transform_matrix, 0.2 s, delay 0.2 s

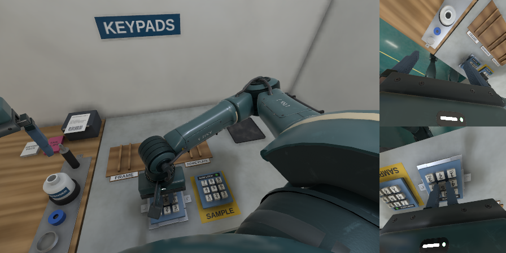R 313 -138 54, 1 0 -100, 44 90 0, 17. L 452 95 273, 0 0 -100, 0 -100 0, 110. Base. Head -39 42. Camera 95 -52 540, 58 -46 -67, -62 -78 0
right matrix: -0.900 0.436 0.009 0.313 0.436 0.900 0.000 -0.138 -0.008 0.003 -1.000 0.054; gripper: 0.017
left matrix: 1.000 0.000 0.000 0.452 0.000 -1.000 0.000 0.095 0.000 0.000 -1.000 0.273; gripper: 0.110
base: 0.000 0.000 0.000
head: -0.674 0.734

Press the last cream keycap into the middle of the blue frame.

right matrix: -0.904 0.428 0.004 0.313 0.428 0.904 -0.006 -0.137 -0.007 -0.004 -1.000 0.048; gripper: 0.032
